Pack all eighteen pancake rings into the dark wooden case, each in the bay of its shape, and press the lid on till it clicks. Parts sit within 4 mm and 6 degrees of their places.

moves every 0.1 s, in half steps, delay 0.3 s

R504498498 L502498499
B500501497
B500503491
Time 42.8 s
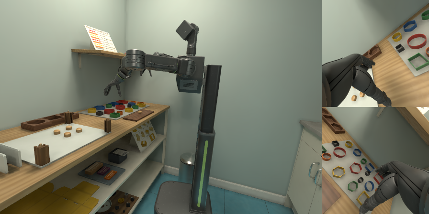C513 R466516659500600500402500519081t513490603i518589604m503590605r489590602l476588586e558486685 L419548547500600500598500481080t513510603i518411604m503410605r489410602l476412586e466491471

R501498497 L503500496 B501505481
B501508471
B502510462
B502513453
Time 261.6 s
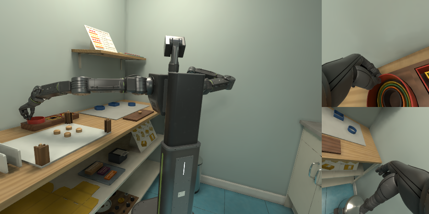C513 R550545626500600500461500592081t513490603i518589604m503590605r489590602l476588586e630517582 L299587508494600503600506498000t512465603i519458605m505458605r492464547l482465543e394529480

hold
hold
hold
Lt502483492i498510495m500508495
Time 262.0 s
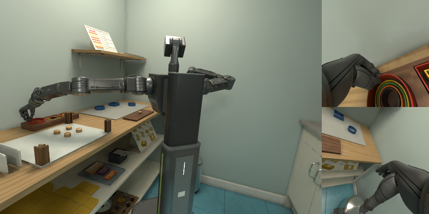C513 R550545626500600500461500592081t513490603i518589604m503590605r489590602l476588586e630517582 L299589508494600503600506498000t512465603i519458605m505458605r492464547l482465543e394529481

Lt500498500i500501500m500501500
Lt500501500i500499500m500499500
Lt499501500i498498500m498499500
Lt499500499i499497500m499498500
Lt500501499i500497500m499497500
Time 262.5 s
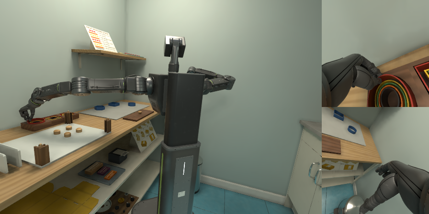C513 R550545626500600500461500592081t513490603i518589604m503590605r489590602l476588586e630517582 L299589508494600503600506498000t513468604i520457605m506457605r492464547l482465543e394529481

Lt500507499i500490500m500491500r500501502l500501501
Lt500509500m500491500r500501503l500502504
Ll500501503
Lt500502501m500496500r500501506l501502503
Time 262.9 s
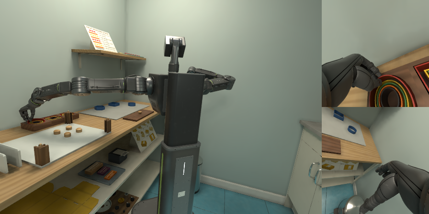C513 R550545626500600500461500592081t513490603i518589604m503590605r489590602l476588586e630517582 L299589508494600503600506498008t512472603i520451605m505451605r492465548l482465544e394529481

Ll501501503
Li500499500
hold
Lr500500501l500500501
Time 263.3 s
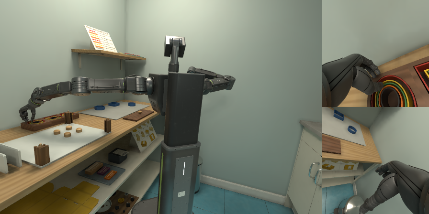C513 R550545626500600500461500592081t513490603i518589604m503590605r489590602l476588586e630517582 L299589508494600503600506498018t512477604i520447605m505446605r492466554l482468548e394529481

Ll500500501
hold
Lt500502500i500497500m500497500
L502488499t500508500i500492500m500492500
L504476500t500513500i500486500m500487500
L514468515t501517500i500483500m500483500
L529468539500502500500t501518500i500482500m500482500
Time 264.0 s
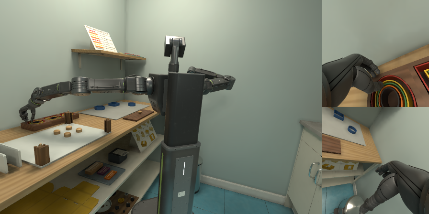C513 R550545626500600500461500592081t513490603i518589604m503590605r489590602l476588586e630517582 L299589508494600503600506498022t512478605i520443605m505443605r492466555l482468550e394529481

L554474576499504498500t500519500i500483500m500482500
L575480610499506498500t500518498i500486499m500483500
L590484632498506496500
L596486642498506496500i500495500
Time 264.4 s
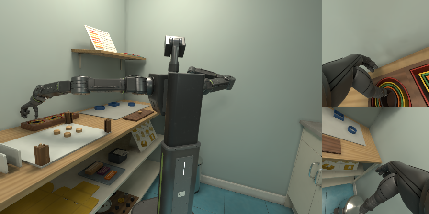C513 R550545626500600500461500592081t513490603i518589604m503590605r489590602l476588586e630517582 L302584513495600502600505497064t513499605i520422605m505422605r492466555l482468550e395528478

L599488645498508496500i500496500
L599490645498508496500
L599494645498508496500
L596496642498508496500
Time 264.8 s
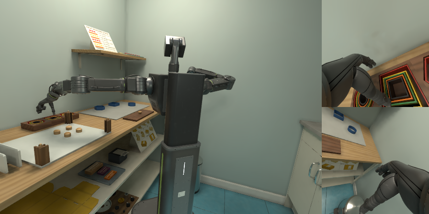C513 R550545626500600500461500592081t513490603i518589604m503590605r489590602l476588586e630517582 L317582535496600501600504494080t513510603i520412604m505411605r492466555l482468550e394527479

L581500618498506496500
L562502588
L536502549e495500534
hold
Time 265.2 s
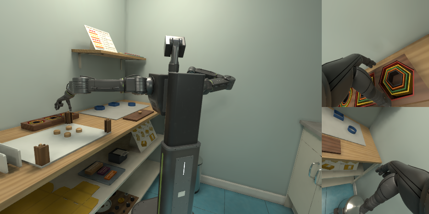C513 R550545626500600500461500592081t513490603i518589604m503590605r489590602l476588586e630517582 L332581558497600500599503489080t513511603i520412605m505411605r492466555l482468550e392529489

L507498505
hold
hold
hold
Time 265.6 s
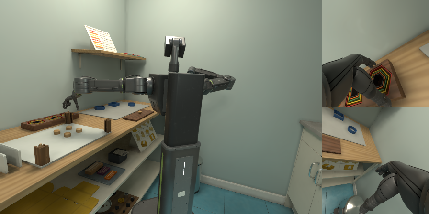C513 R550545626500600500461500592081t513490603i518589604m503590605r489590602l476588586e630517581 L336582565498600500599502489080t513511603i520412605m505411605r492466555l482468550e392529493

hold
hold
L500498496
hold
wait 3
